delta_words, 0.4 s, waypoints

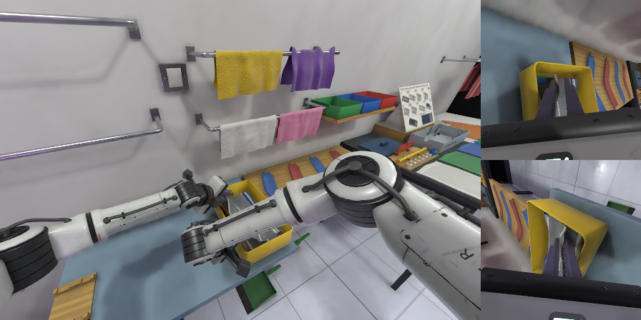R 34 503 366, 45 67 59, -62 71 -33, 8. L -49 503 540, 37 64 67, 62 -71 32, 16. Base. Head 0 32. Camera 575, 0 53 85, 100 0 0

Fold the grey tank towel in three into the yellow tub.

R right 1 up 1 away 1 tipaway 0 open 8 L right 1 up 1 tipaway 0 B500500500
